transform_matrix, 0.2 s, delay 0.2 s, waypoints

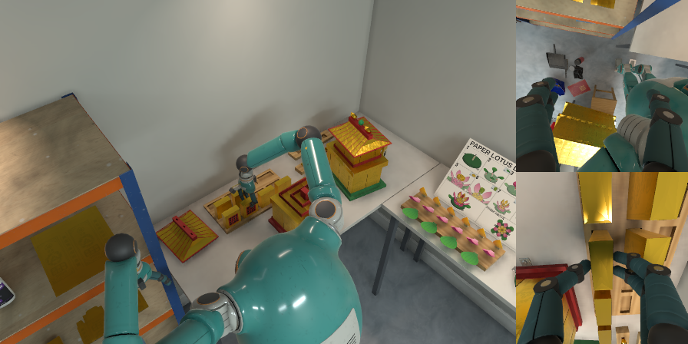R 517 -282 830, 2 -1 -100, 99 -11 2, 29, tips 0 -23 145, 12 23 146, -12 22 146. L 199 349 1200, 0 0 -100, 0 -100 0, 126, tips 0 75 145, 12 -74 147, -12 -74 147. Base. Camera -486 482 2268, 54 -45 -71, -68 -73 -5
right matrix: 0.112 0.993 0.023 0.517 0.994 -0.112 -0.011 -0.282 -0.009 0.024 -1.000 0.830; gripper: 0.029; thumb: 0.000 -0.023 0.145; index: 0.012 0.023 0.146; middle: -0.012 0.022 0.146
left matrix: 1.000 0.001 0.000 0.199 0.001 -1.000 0.000 0.349 0.000 0.000 -1.000 1.200; gripper: 0.126; thumb: 0.000 0.075 0.145; index: 0.012 -0.074 0.147; middle: -0.012 -0.074 0.147
base: 0.000 0.000 0.000

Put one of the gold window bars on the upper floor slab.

right matrix: 0.119 0.993 0.023 0.517 0.993 -0.119 -0.012 -0.283 -0.009 0.025 -1.000 0.843; gripper: 0.012; thumb: 0.000 -0.015 0.143; index: 0.012 0.017 0.145; middle: -0.012 0.016 0.145
left matrix: 1.000 0.001 0.000 0.199 0.001 -1.000 -0.001 0.349 0.000 0.001 -1.000 1.200
